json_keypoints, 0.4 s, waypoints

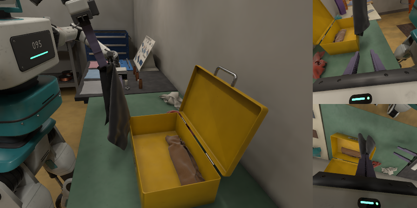R 365 -56 367, 29 6 -96, -33 94 -4, 2. L 345 182 141, 19 -84 -50, -98 -22 0, 40. Base. Camera 521 -600 511, 2 89 -46, 100 -1 3
{"right": {"points": [330.8, -63.4, 481.8, 368.7, -66.3, 367.4, 361.4, -45.5, 366.6]}, "left": {"points": [322.4, 283.8, 201.0, 316.0, 175.8, 141.0, 374.7, 189.0, 141.1]}, "base": [0.0, 0.0, 0.000]}

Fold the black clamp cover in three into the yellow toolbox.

{"right": {"points": [334.2, -58.5, 482.7, 365.8, -62.1, 366.6, 364.4, -41.8, 367.4]}, "left": {"points": [322.3, 284.1, 201.6, 315.7, 176.3, 141.4, 374.3, 189.4, 141.3]}, "base": [0.0, 0.0, -0.001]}
